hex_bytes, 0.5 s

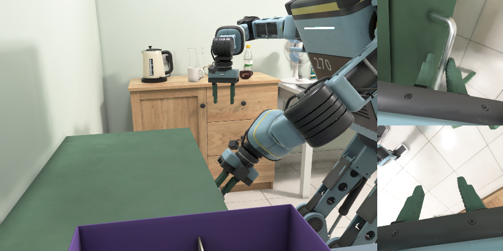R 129 270 1254, 0 100 0, -94 0 35, 56. L 67 459 860, -64 76 -8, 75 65 10, 20. Base. Camera 1153, -1 28 96, 100 4 0

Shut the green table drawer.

8008008008008008007DE7FF80A63C7FB80D80DA36800800800
